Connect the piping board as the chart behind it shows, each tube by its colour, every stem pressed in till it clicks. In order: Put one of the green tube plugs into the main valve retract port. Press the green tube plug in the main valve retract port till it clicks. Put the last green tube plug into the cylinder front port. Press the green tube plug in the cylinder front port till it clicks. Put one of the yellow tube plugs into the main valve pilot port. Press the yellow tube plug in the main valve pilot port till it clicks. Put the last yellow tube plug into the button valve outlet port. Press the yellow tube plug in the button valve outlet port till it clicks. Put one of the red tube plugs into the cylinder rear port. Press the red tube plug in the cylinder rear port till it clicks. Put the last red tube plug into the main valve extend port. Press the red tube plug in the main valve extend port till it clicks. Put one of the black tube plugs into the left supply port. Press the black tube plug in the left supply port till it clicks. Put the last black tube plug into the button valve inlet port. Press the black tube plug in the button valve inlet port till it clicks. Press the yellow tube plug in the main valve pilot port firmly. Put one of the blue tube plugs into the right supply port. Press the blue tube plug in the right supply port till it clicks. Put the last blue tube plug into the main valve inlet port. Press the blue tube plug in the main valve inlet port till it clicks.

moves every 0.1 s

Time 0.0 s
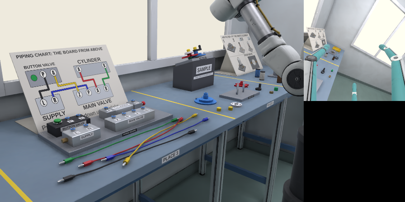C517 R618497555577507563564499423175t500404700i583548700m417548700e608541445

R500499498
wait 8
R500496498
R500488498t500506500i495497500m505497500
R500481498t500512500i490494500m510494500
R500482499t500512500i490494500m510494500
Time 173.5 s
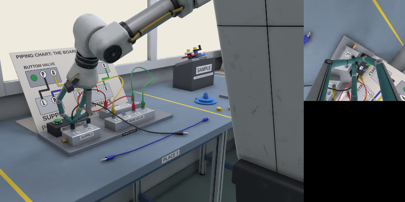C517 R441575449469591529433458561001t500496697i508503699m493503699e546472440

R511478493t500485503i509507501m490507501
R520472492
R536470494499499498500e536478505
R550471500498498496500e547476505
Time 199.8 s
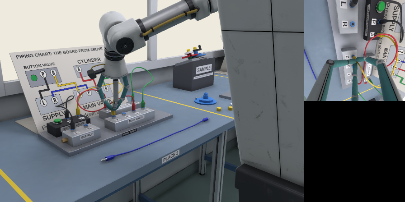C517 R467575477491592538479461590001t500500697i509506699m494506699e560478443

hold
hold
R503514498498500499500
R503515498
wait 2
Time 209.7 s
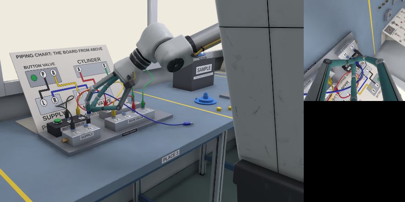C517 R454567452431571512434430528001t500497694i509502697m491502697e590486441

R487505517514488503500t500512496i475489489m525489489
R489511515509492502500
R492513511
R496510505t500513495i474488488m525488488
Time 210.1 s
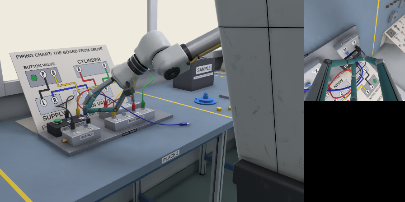C517 R449571458427568513433426511001t500497695i509502698m491502697e587488441

hold
hold
hold
R500499498
R500501498
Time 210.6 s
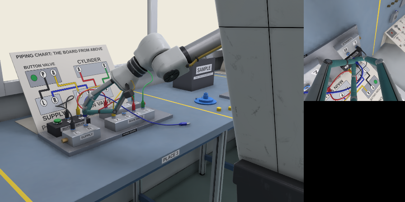C517 R449572458427567513434426511001t500498695i509502698m491502697e587489441

R500503498501500499500
R500505498
R500506498e497499501
R500506499500500499500e497499501
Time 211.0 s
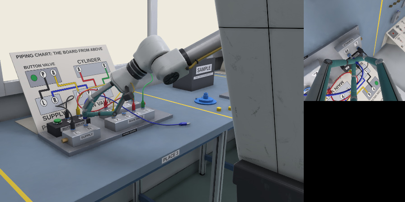C517 R449574458428568513433427511001t500498695i509502698m491502697e586490441

R500506499
R500505499
R501505498
R501505498
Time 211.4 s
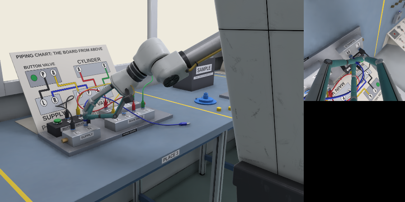C517 R449576458428568513433427511000t500498695i509503698m491503698e585491441

R501506499
R501507499
R501507498
R501507498
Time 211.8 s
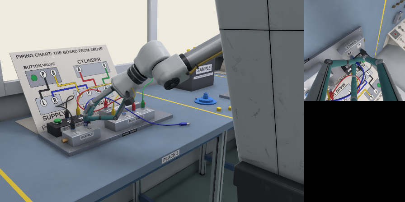C517 R450577458428568513433427511000t500499694i509503698m491503698e585492441

hold
hold
Rm526487488
R500501499t500509497i477488489m523489490
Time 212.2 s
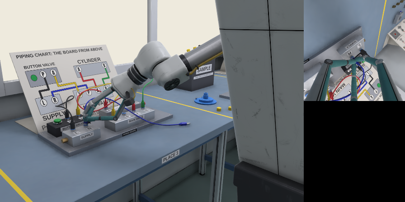C517 R450577458428568513433427511000t500500694i509503698m491503698e586493441

R500499499500500499500t500499501i489495496m511495496
R497496498499500492500t500488504i501502500m499502500
R494492499497500485500t500486505i505504502m496504502
R492489500497500479500t500488504i505505502m495505502e453443508
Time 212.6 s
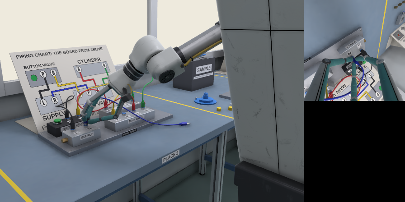C517 R449577458434575512426433512013t500487699i512505699m488505699e581487442

R492487501496500476500t500496501i505505502m496505502e451450504
R494487499496500475500e451460500
R494488497495500476500i500500499m499501500e451468497
R495491496497500483500i499499499
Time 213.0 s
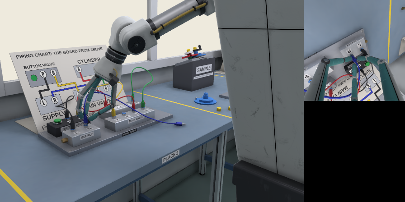C517 R448575459454588508413453515020t500485699i515509700m486508700e565472443

R497494497498500490500
hold
hold
Rm500500499
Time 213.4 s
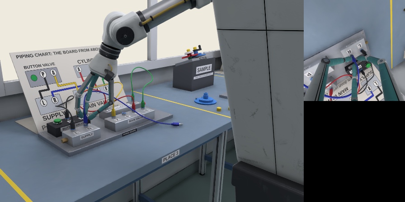C517 R448574458462592507409461515019t500485699i514508699m486508700e560469442

hold
Rt500505500i496498500m504497500
Rm503498501
Rt500505500i496498500m503498501
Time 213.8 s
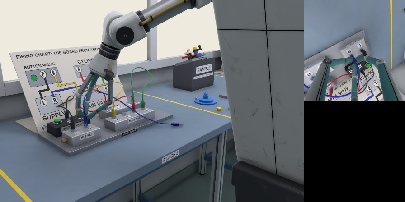C517 R448574458462592507409461515011t500489699i511507699m489506699e559469442

R500499498t500505500i496497500m504498500
Rt500505500i496497500m505497500
R500500498t500500499i496497500m501499500
R500503498t500505498i495497498m506496497
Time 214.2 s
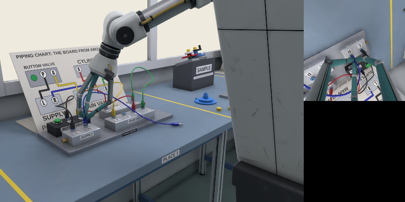C517 R448574458462592507409461515006t500491699i508504700m491505700e559469442

R500506498t500512496i487492494m515492494
R500509498t500518494i480488490m522488490
R500510499t500517494i479488490m523487490
R500512499t500511496i485491494m517490493
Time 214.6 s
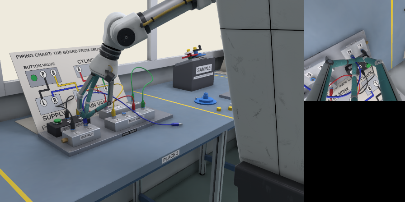C517 R448574458461592507409460515000t500498697i507504699m492504699e559470443

R500513499i484490493m518490492
R500514498t500510496i482489492m519489491
R501515498t500511496i481488492m521488491
Rt500512495i479487490m522487490
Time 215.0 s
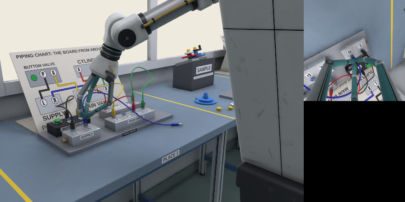C517 R448574458460592507410460515000t500498697i507505699m492505699e559471443

R501516498
hold
R502516497
hold
R503516497500501498500
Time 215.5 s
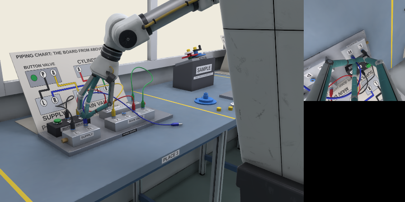C517 R448575458460591508410459515000t500498697i507505699m493505699e560471443

hold
hold
R501511498
R501513498
R502514497
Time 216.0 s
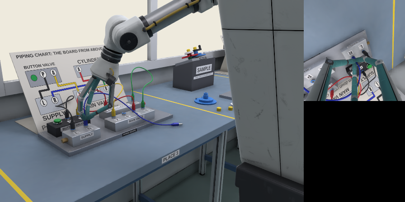C517 R449576458460591508410460515000t500498697i507505699m493505699e560471443

hold
R502515497500500498500
hold
R502516498
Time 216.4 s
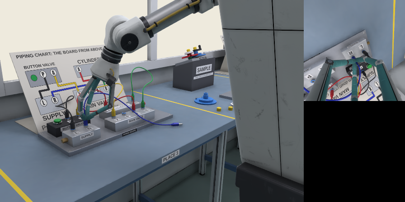C517 R449576458460591509410459515000t500499696i507505698m493505699e560472443

hold
R503516498
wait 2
R500497499t500508497i482488492m519488492
R502494498t500498500i493494497m508494496
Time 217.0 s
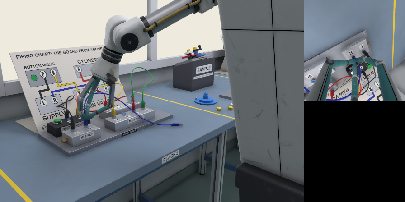C517 R449576458461592509410460515000t500499696i507505699m493505699e560472443

R503490497t500486503i505501500m496501500
R506486496t500483503i509505501m491505501
R513478496i510507501m490507501
R522473499i506504501m494504501
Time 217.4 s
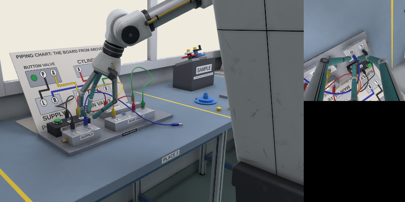C517 R452571457462592508409461515024t500482700i516510699m484509700e563469443

R536470504500500498500i501501500e537481499
R549471511501500495500
R553477517501498486500
R551486521502496475500
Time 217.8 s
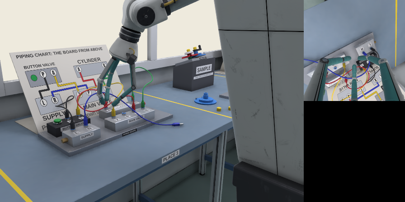C517 R468563462469595509406468514025t500481700i517510699m483510700e575463442

R545494523502495467500
R541500523502494463500e453483496
R539505523502495462500e447495496
R538508524502495462500e446508496
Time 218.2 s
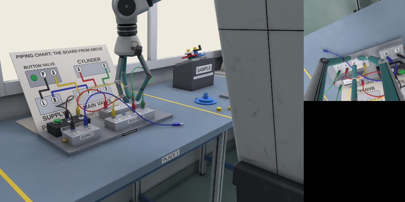C517 R483563470503599510400502508025t500481700i516510699m483510700e564457441

R537514524503495462500e443522496
R536518524503494463500e445534496
R536522523503494463500
R535526522503495464500
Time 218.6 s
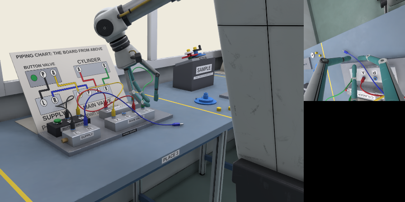C517 R500569480548587515412548502025t500481700i516510699m483510700e546466440

R532527520503496471500
R528527517502497479500
R523524513502498488500e489534496
R518520508e501529500
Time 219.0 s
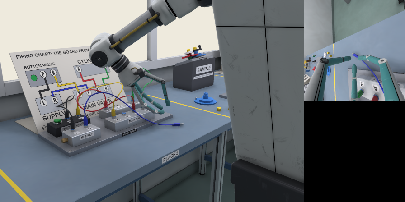C517 R509577486565574518425566501025t500481700i516510699m483510700e535478437

R511514504
R505506501
hold
hold
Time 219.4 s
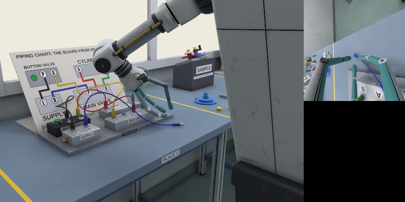C517 R512580487567572518426568501025t500481700i516510699m483510700e536482437

hold
hold
R506505501498498501500
R512512503496496501500
R518518505494495502500
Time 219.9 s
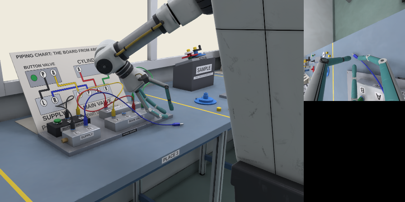C517 R513581487566573518426567499025t500481700i516510699m483510700e538483438

R520520506495495502500e518515505
R519519505496496501500e519519504
R516516503
R512513502
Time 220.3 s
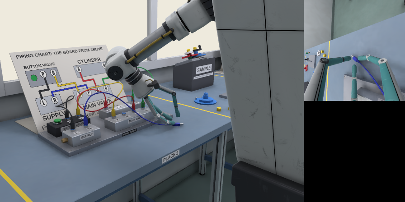C517 R520589490564575517425566491025t500481700i516510699m483510700e544488439

R509509501t500503500i498499500m503498500
R506506500t500504499i496497499m505497498
R503504499t500510497i488493496m513493495
R501502499t500503500i497498500m503498500
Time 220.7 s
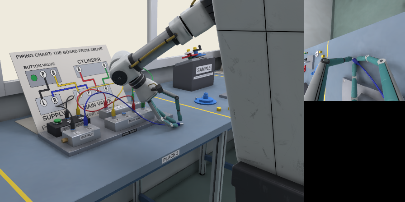C517 R522592490564575517425566491017t500485699i513508699m487507699e545490439

R500501499t500502500i497498500m503499500
Rt500508497i488494495m512494495
R500500498t500510496i486493494m514493494
Rt500513495i480491491m520490491
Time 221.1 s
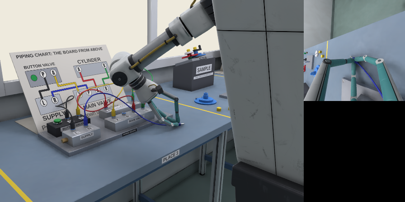C517 R522593490564575518425566491004t500494696i509502697m491502697e545490439

Rt500512495i476490489m524489489
Rm524490489
R500499499i477490489
hold
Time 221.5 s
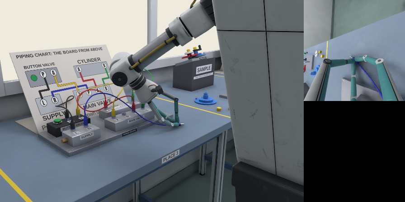C517 R522593490564575518425566491002t500496695i509502697m491502697e545490439

hold
R498487498500500501500
R495476498500500502500
R491467498502503507500
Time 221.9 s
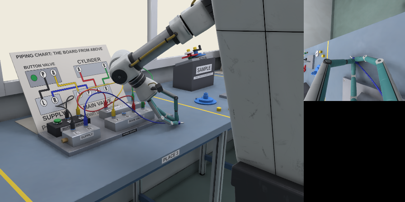C517 R521590490563576518425565491002t500496695i509502697m491502697e546488440

R488467496504506513500
R487471497506510518500
R488476497506511520500
R489480497507511521500e537481505
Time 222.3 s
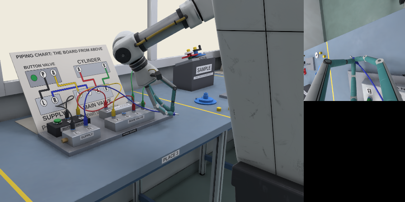C517 R516581490551585517414551501002t500496695i509502697m491502697e556481442

R489482496507511521500
R489484496507511521500
R488485495506511521500
R487486496506511521500
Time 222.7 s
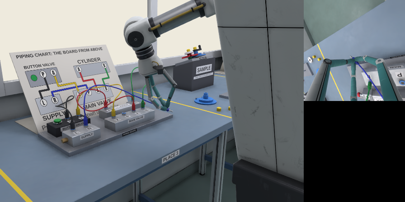C517 R512577489534592519406531514002t500496695i509502697m491502697e569476443

R487487496507511521500
R487487495507511521500
R487488495507511521500
R486489495507511521500
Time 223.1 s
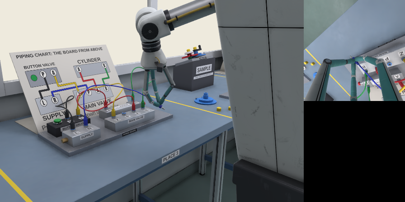C517 R506574488513596524404506528002t500496695i509502697m491502697e581475443

R486491495507510521500
R486491494507510522500
R485491494507510522500
R485492494507511522500
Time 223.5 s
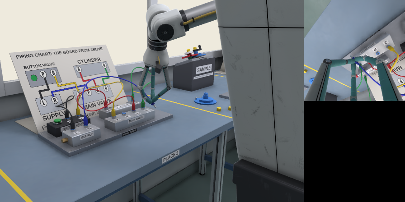C517 R499570488490594532411477540002t500496695i509502697m491502697e592478441

R485493494507511521500
R484494494507511521500e521509494
R484495494507510521500e519511494
R483496494507510522500
